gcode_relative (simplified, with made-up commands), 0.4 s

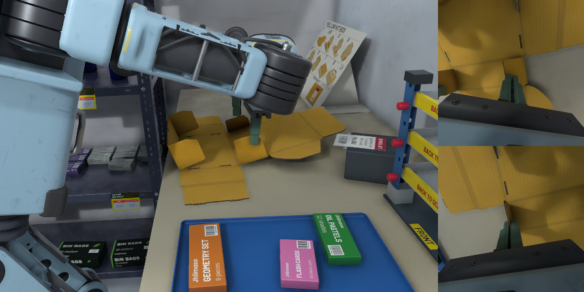R 506 -90 71, -9 4 -100, 46 89 0, 2. L 588 92 81, -8 -9 -99, 78 61 -12, 3. Base. Camera -72 -806 454, 50 77 -40, 82 -56 -5

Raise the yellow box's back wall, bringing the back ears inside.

T1 G91 G1 X-18.7 Y9.7 Z7.8 A-7.7 B-14.9 C1.2 S0.0
T2 G91 G1 X-7.9 Y12.1 Z28.4 A0.5 B-1.1 C-15.8 S71.8
